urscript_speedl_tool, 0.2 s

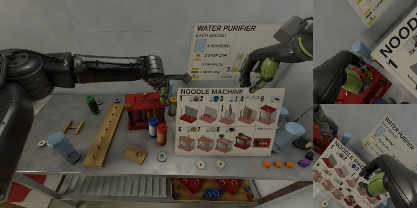R 264 224 313, 0 100 0, -15 0 99, 12, tips 15 33 124, 24 60 126, 7 61 125, -10 40 66, -22 39 59. L 31 392 453, 1 100 0, -25 0 -97, 16, tips 15 -30 124, 24 -62 125, 6 -61 125, -11 -43 56, -22 -42 51. Base. Head 1 43. Camera 1402, 0 69 73, 100 0 0

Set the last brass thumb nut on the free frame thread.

speedl(in_tool([0.000, 0.000, 0.000, 0.00, 0.00, 0.00]), a=5) # right
rq_move(221) # right
set_thumb([0.000, 0.000, 0.000]) # right
set_index([0.000, 0.000, 0.000]) # right
set_middle([0.000, 0.000, 0.000]) # right
set_ring([0.000, 0.000, 0.000]) # right
set_little([0.000, 0.000, 0.000]) # right
speedl(in_tool([-0.001, 0.000, 0.025, 0.00, 0.00, 0.00]), a=5) # left
rq_move(251) # left
set_thumb([0.000, 0.000, 0.000]) # left
set_index([0.000, 0.000, 0.000]) # left
set_middle([0.000, 0.000, 0.000]) # left
set_ring([0.000, 0.000, 0.000]) # left
set_little([0.000, 0.000, 0.000]) # left
set_base([0.000, 0.000, 0.00])
set_head([0.00, 0.00])
